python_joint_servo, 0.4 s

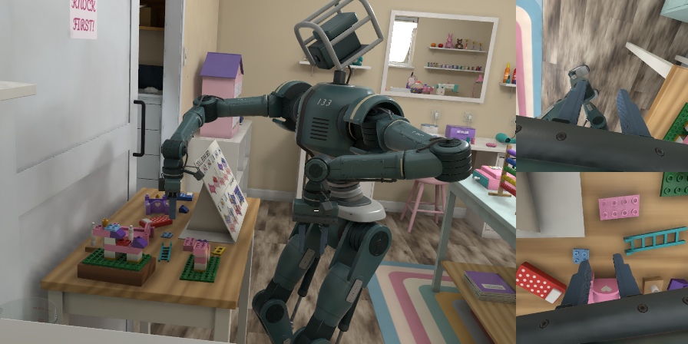R joints 83 33 -105 83 -93 71 72, 505 -165 99, -2 1 -100, 35 94 0, 30. L joints 68 83 -85 132 -104 80 108, 304 324 153, -1 1 -100, 85 -53 -1, 42. Torso joints 427. Base. Camera 1020 1299 638, -47 -85 -24, -88 47 8
right.servo_j([1.453, 0.568, -1.828, 1.457, -1.615, 1.245, 1.259])
right.gripper.move(0.030)
left.servo_j([1.179, 1.454, -1.483, 2.305, -1.808, 1.393, 1.888])
left.gripper.move(0.042)
torso.move(0.427)
base.move(0.000, 0.000, 0.000)

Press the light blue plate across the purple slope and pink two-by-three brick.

right.servo_j([1.365, 0.640, -1.855, 1.408, -1.680, 1.146, 1.461])
